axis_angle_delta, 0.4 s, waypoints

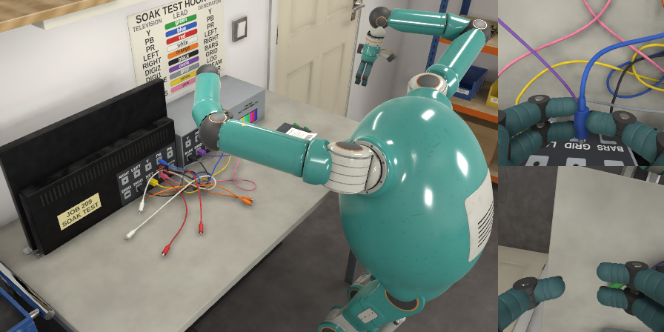R 342 -405 1050, 10 2 -99, -25 97 -1, 26, tips 0 -22 130, 12 21 131, -12 21 130. L 589 115 949, -3 -2 -100, -2 100 -2, 6, tips 0 12 128, 12 -11 130, -12 -11 131. Base. Camera -332 1072 1785, 51 -64 -57, -78 -63 1

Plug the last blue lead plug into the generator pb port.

right position: 0.0 0.0 0.0; gripper: 2.6; thumb: 0.0 0.0 0.0; index: 0.0 0.0 0.0; middle: 0.0 0.0 0.0
left position: 2.2 -0.1 -1.7; rotation: 0.13 -0.98 -0.17 0.5; gripper: 0.0; thumb: 0.0 -0.7 -0.4; index: 0.0 0.7 -0.4; middle: 0.0 0.6 -0.4
